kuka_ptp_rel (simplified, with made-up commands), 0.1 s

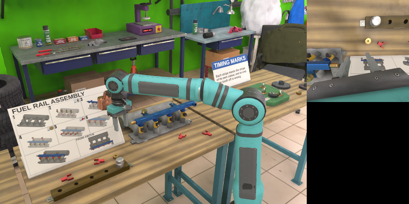R joints -33 0 91 0 89 26, 563 329 153, 0 -1 -100, -13 99 -1, 47. Base. Camera -399 882 816, 71 -55 -44, -62 -78 -2

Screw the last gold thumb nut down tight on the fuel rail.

PTP_REL {A1 -0.87, A2 0.24, A3 0.71, A4 0.34, A5 -0.89, A6 -6.54}
